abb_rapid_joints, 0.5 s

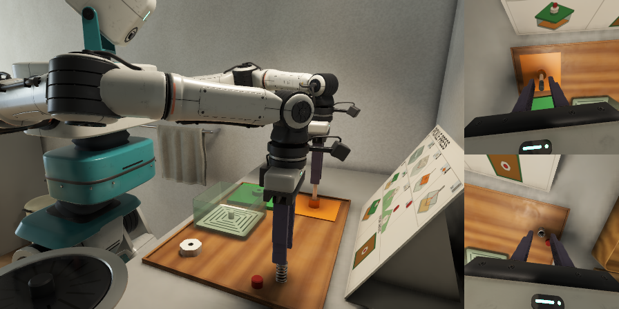R joints 98 18 -105 63 -77 83 -137, 578 -128 75, 0 0 -100, 0 -100 0, 45. L joints 100 28 -103 61 -78 87 -148, 595 227 102, 0 0 -100, 0 -100 0, 36. Torso joints 306. Base. Camera 672 -618 390, -36 90 -26, 93 37 0
T_ROB_R: MoveAbsJ [98.3,17.9,-105.1,63.1,-77.0,82.7,-136.7], vmax, fine, tool0;
T_ROB_R: g_MoveTo 44.6;
T_ROB_L: MoveAbsJ [99.7,27.8,-103.2,60.9,-78.3,86.7,-148.2], vmax, fine, tool0;
T_ROB_L: g_MoveTo 36.4;
Set_torso [305.8];
Set_base [0.0,0.0,0.0];

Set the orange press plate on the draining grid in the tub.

T_ROB_L: g_MoveTo 0.4;
